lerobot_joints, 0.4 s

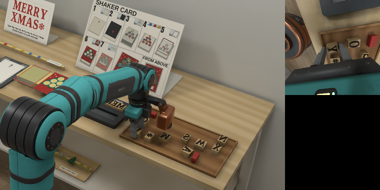R joints -9 4 109 0 67 89, 663 94 833, 0 0 -100, 98 18 0, 43. Camera -375 -634 1923, 66 46 -59, 59 -81 4
{"j1.pos": -9.0, "j2.pos": 3.7, "j3.pos": 109.1, "j4.pos": -0.2, "j5.pos": 67.0, "j6.pos": 88.9, "grip.pos": 39}

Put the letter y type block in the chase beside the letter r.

{"j1.pos": -8.9, "j2.pos": 3.4, "j3.pos": 108.4, "j4.pos": -0.2, "j5.pos": 68.1, "j6.pos": 88.8, "grip.pos": 22}
